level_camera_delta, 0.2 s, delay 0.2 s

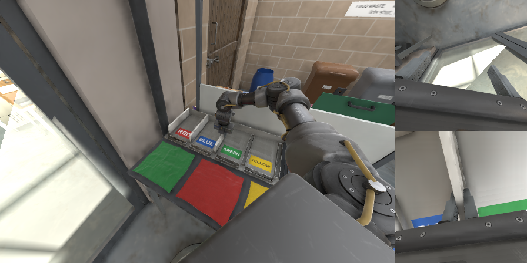R 169 602 619, 14 95 26, 87 0 -49, 12. L -531 309 -51, 0 100 0, -85 0 -52, 110. Base. Head -32 43. Camera 644, 0 68 73, 100 0 0

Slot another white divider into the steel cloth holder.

R500503499500500500522 L500500500 E501500
